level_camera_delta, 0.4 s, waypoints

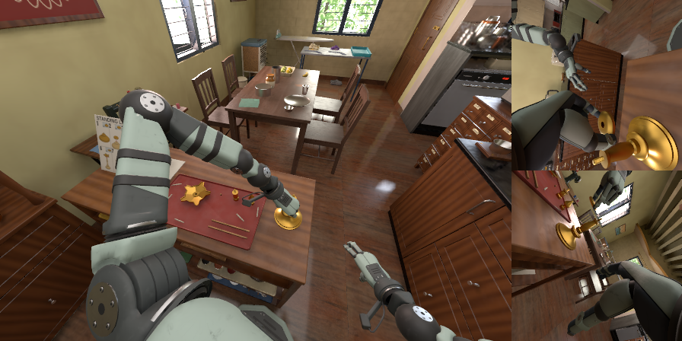R 316 598 167, 14 91 39, -25 -35 90, 81, tips 12 -10 103, 20 89 104, 6 90 105, -8 34 55. L 114 532 313, 24 92 32, -75 -4 66, 24, tips 13 -11 105, 12 -57 106, 5 -38 52, -9 -36 47. Base. Head 33 46. Camera 1548, 0 72 69, 100 0 0

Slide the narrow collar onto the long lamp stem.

R500500500t500500500i500501500m500500500r500500500 L506476515500500500485t501485498i502515496m500500500r500500500 B500500500
